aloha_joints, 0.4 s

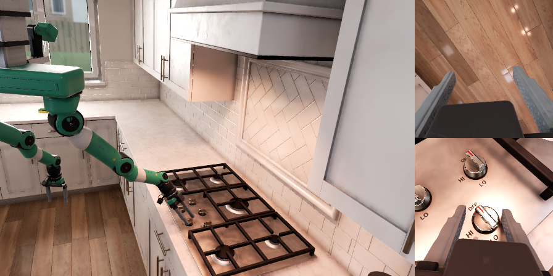R joints 46 35 29 -47 -51 89, 230 -642 947, -19 -64 -75, -95 32 -3, 50. L joints -14 45 5 0 -50 14, 383 106 878, 0 0 -100, 0 -100 0, 80. Torso joints 495. Base. Camera -990 -744 1842, 93 3 -35, 6 -100 7
[-0.238, 0.778, 0.089, 0.000, -0.867, 0.238, 1.00, 0.808, 0.613, 0.504, -0.826, -0.897, 1.561, 0.62, 0.495, 0.000, 0.000, 0.000]

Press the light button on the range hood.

[-0.237, 0.777, 0.090, 0.000, -0.867, 0.237, 1.00, 0.824, 0.275, 1.108, -0.851, -0.811, 1.270, 0.62, 0.495, 0.000, 0.000, 0.000]
